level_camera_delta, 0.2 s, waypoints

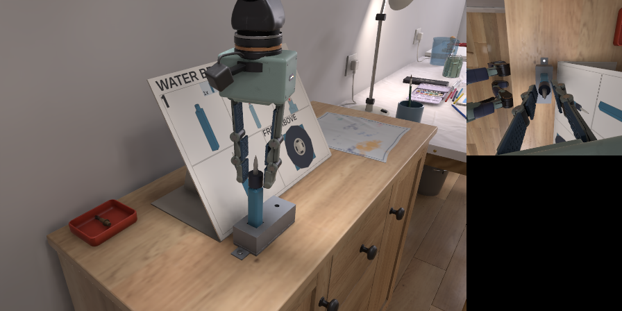R 30 275 497, -1 100 1, -91 -1 40, 32. Base. Camera 417, -1 45 89, 100 2 0

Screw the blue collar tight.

R500500500500444500500 B500500500
